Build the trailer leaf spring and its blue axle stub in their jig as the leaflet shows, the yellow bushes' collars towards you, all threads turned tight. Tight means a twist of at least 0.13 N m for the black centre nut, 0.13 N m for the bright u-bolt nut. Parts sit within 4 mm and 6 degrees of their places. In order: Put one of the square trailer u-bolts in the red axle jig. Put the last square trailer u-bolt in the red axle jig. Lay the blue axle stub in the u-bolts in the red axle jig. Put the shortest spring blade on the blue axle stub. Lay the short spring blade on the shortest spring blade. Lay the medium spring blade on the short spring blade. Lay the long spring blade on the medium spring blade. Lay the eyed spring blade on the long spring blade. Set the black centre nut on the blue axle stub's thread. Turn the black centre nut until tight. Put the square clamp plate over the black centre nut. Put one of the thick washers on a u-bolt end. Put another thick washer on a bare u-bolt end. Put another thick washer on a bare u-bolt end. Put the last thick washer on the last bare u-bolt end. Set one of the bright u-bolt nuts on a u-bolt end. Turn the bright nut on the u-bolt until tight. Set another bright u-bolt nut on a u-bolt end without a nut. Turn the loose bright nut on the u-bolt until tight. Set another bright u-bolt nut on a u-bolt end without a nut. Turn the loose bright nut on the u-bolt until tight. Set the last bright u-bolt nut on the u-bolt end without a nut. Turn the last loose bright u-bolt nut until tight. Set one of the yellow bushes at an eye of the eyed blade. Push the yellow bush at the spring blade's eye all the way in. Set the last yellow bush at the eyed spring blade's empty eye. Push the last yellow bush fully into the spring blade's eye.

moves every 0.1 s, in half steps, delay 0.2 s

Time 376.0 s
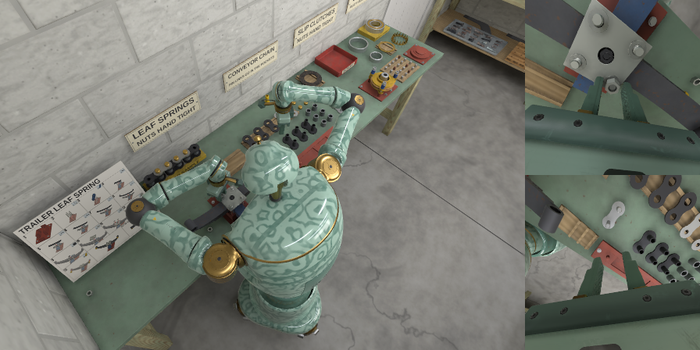C558 R520761465498600499489501599031e590726469 L460791400500600500479500402029e403735354

L500500498500388500500
L502500500500428500500
L502498500500472500500
L500498500
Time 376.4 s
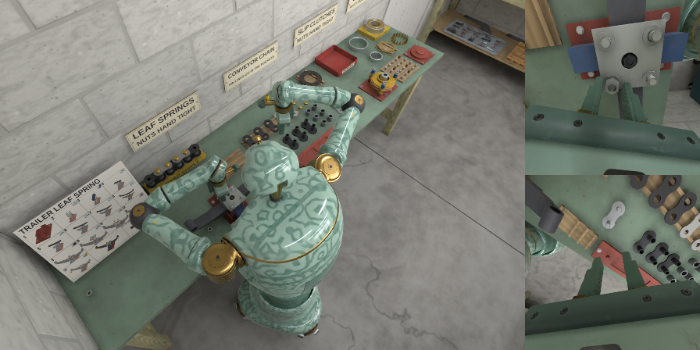C558 R520761465498600499489501599031e590726469 L460791400501600500551500414029e403742354

hold
hold
hold
L502498500500548500471
L500498500500596500500
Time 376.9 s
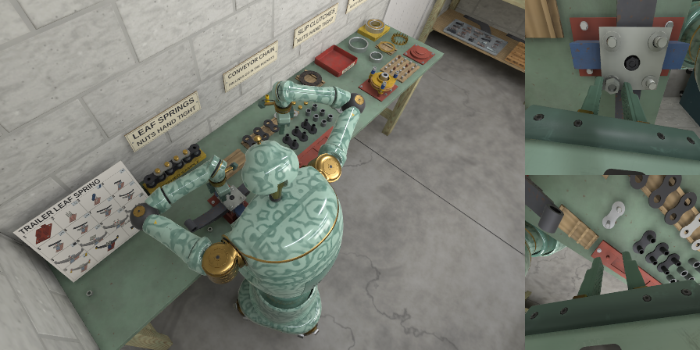C558 R520761465498600499489501599031e590726469 L460790400501600500552500415029e403742354

L500500500502618500500
L500500498502620500500
L500500498500622502500
L500500500500622502500
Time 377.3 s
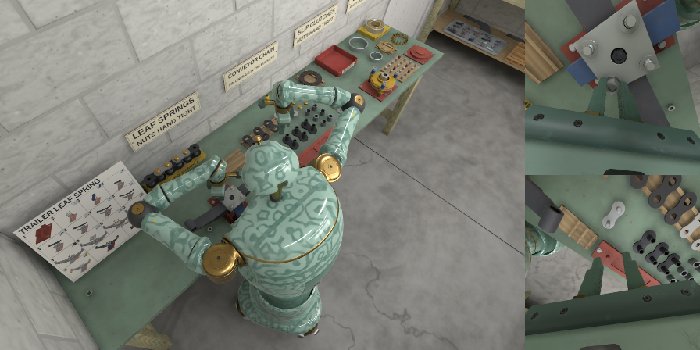C558 R520761465498600499489501599031e590726469 L460791400501600501479501402018e403736353

L500500500500620500500
L500500500500620500500
L500500500500622500500
L502500500500622500500
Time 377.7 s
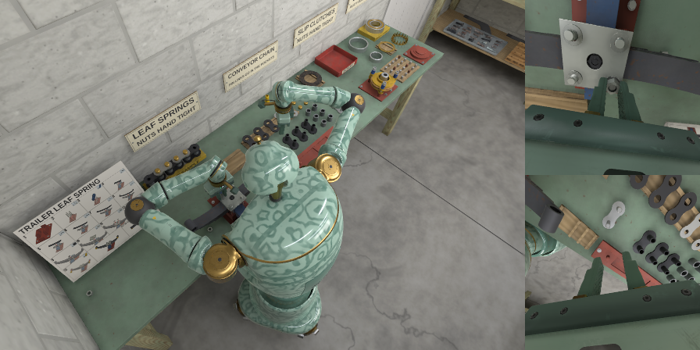C558 R520761465498600499489501599031e590726469 L460791400500600500412501453018e403729353

L502500500500622500500
L502500500500622500500
L502500500500620500500
L502500500500620500500
